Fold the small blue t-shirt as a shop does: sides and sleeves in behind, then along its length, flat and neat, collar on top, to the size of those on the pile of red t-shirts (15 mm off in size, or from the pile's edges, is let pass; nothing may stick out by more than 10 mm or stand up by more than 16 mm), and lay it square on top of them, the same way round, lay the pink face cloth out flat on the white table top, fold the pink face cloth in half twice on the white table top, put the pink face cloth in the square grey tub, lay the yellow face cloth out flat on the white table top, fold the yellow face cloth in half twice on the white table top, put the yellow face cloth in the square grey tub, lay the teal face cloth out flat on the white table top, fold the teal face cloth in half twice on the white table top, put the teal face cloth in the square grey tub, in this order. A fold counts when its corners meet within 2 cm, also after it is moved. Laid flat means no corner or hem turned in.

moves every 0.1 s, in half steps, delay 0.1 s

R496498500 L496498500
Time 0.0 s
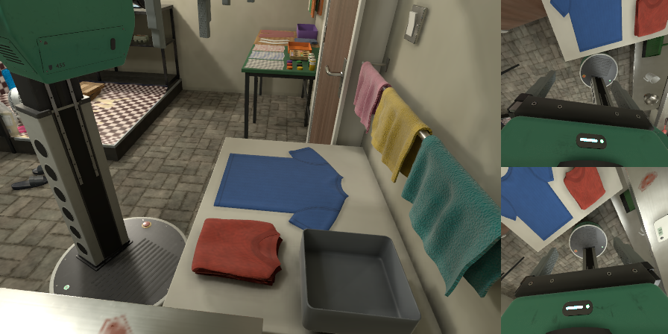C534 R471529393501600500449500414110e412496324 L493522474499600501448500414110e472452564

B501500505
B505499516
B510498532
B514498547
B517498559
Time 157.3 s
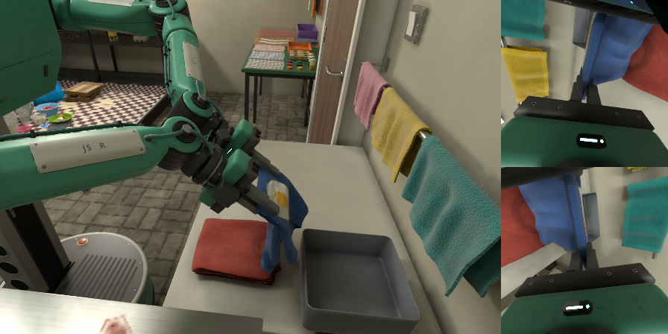C534 R515595352579560492560420494008e402545296 L516596380579560492440580507009e447531469

R514510499 L516510501
R512518499 L514516501e493514486
R510522500 L510522502e493514484
R506522500 L506522504
R496520502 L494520504
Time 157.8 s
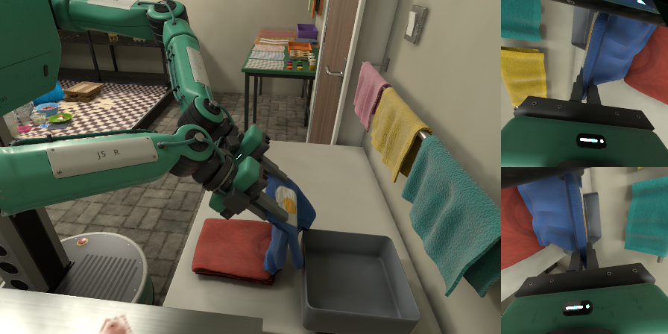C534 R520599351579561492561421493008e404546299 L521600379579561492439579507008e446534466

R484514503 L486514505
R472510503 L474512505
R466508504 L466510506
R468510503 L466512506
R470512505 L470514505
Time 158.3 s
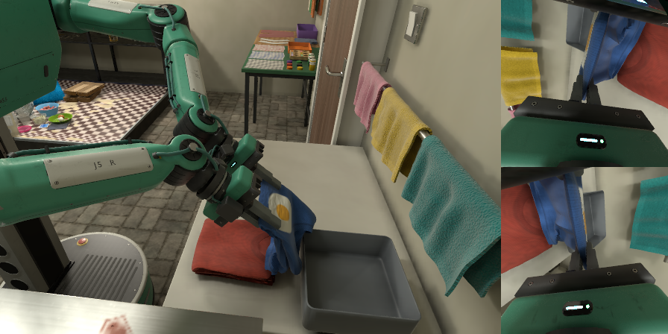C534 R515604352579561492561421493008e402549298 L516605379579561492439579507008e446536467

R472514505 L472514507
R472514503e492504494 L472514507
R472514503 L472516505500500498500
R474516503498500498500 L474516505
R474518505 L476516505
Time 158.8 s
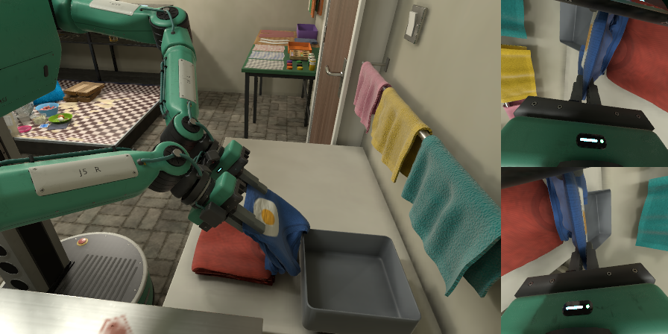C534 R508608352579561492561421493008e399551295 L509609380579561492439579507008e447538468

R476516505500500498500 L476516505498500498500
R476514503500500496500 L476518505
R476516503 L476518505500500496500e498512492
R476518503500500496500 L476518505e497508488
R478518503500500496500 L476516503500500496500e496512494
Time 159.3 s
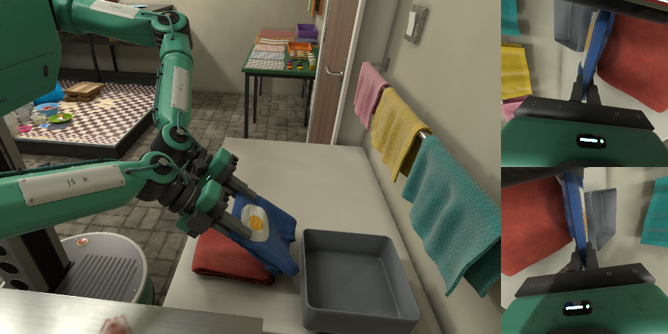C534 R502613353580559492559420494008e396554294 L503614381580560491441580506008e447540469

R478518505500500496500 L478516505500500496500e496516498
R478516505 L478518507500500496500e498518492
R478518503498500496500 L480520505500500496500
R480516501 L480516503500500496500
R480516503500500496500 L480514505500498496500
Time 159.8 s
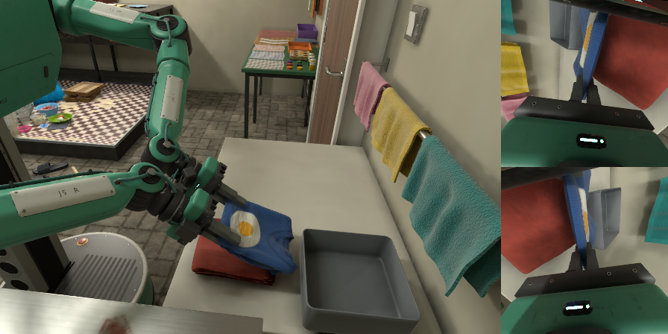C534 R497619354582557492557418494008e392558293 L498620381582557491443582506008e446543468

R478516505500500496500 L478518505500498496500
R480514505500500496500e494510502 L480516505500500496500
R482516503500500496500e494510502 L482516505498500496500
R482514503500500494500e494512502 L484514505498500496500
R482516503 L482516505500500496500
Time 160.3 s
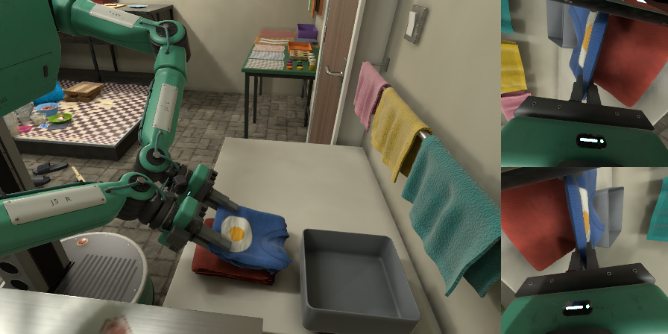C534 R493623354584554491554416494008e390561292 L493624382584554491446584506008e445546467

R482514503500500496500 L484512503500500494500
R484512503 L484512503
R484512503498500496500 L484512505500500496500
R484510503498500494500 L484512505500500494500e494526500
R484510503 L484510503e494530504
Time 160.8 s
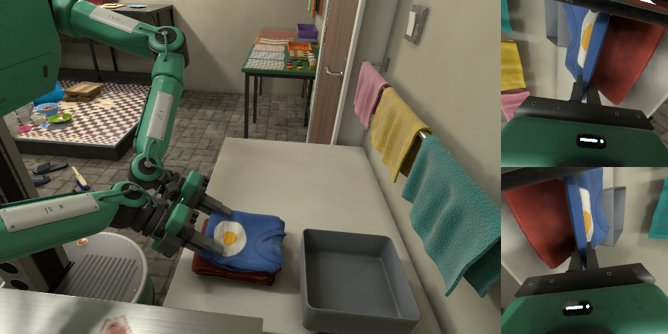C534 R489627355585551491551414495008e387564292 L489628382585551491449586505008e444550466

R486508503500502496500 L486508505500500496500e494530506
Le496518502
R496500502500500498500
hold
L498498502
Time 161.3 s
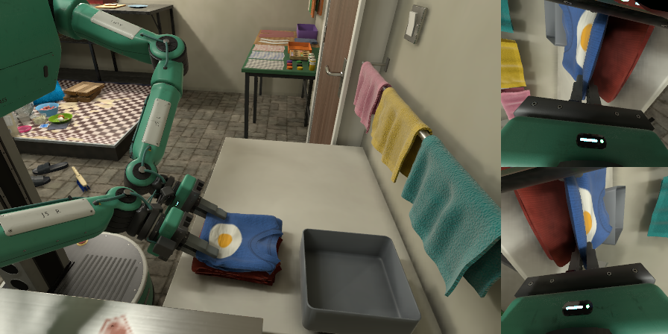C534 R486629355587549491548413495008e386567292 L487630383587549491451587505008e443555468

hold
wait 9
R496498502500500496500 L496500502500500494500
R494502502500500492500 L494502502500500490500
R492504502498500490500 L492504502498500490500e492522496
R492502502498500490500 L492502502498500490500e492526502
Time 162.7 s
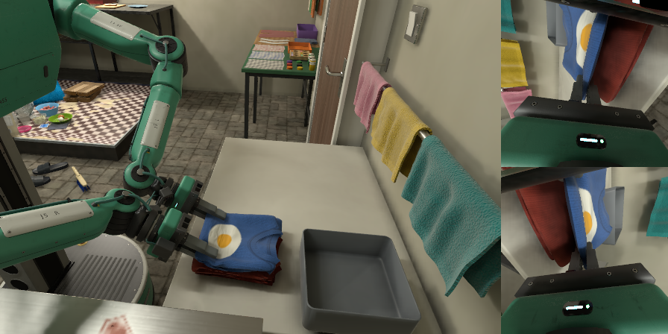C534 R486630355588547491546412495008e385568292 L487631383588546491454589505008e443556467

R494500502498500490500 L494502504500500490500e492528502
R494500502500500490508 L496500504500500490507e492526502
R498498500 L500494502
R500494500500500498515 L500492502500498498515
R502492500 L502488502
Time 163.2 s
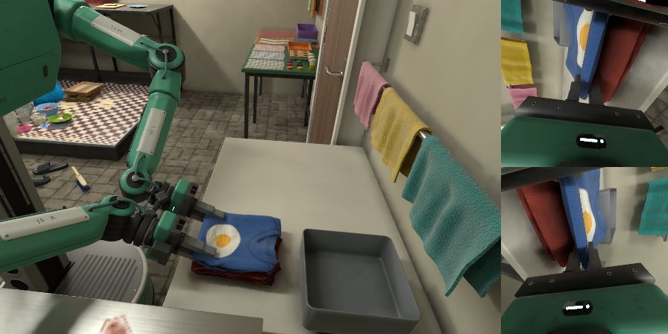C534 R485630355592539490539408496015e383570293 L486632383591539490461592504016e441561468

R502494502500500502510 L504488502500500500510
R504490502 L504486502
R502492502500500500509 L502488502500500500508
R502488502 L502488502
R500492502 L500490502
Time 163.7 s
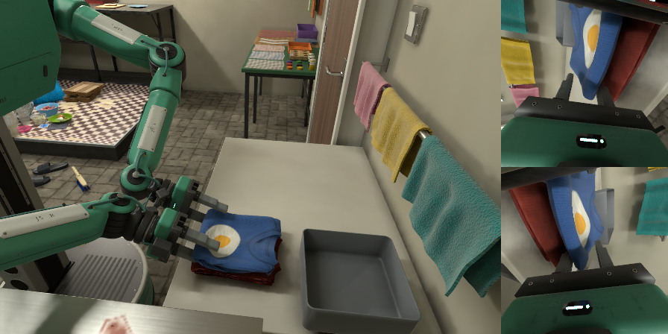C534 R486627355592539490538408495044e384569292 L487629383592539491461592504044e442560468

R494492502 L492492502
R488496503 L486496503
R482498505 L482498503
R478500505 L480500503
R478500503 L478500505
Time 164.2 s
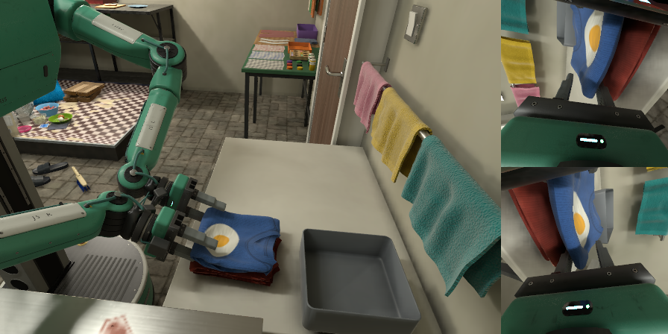C534 R484627355592539490538408495044e383569292 L485628383592539491461592504044e442560469

R476500503 L478500505
R474500505 L476500505
R474502505 L476500503
R474502505 L474500503
R474502505e496496496 L474500503e500500496
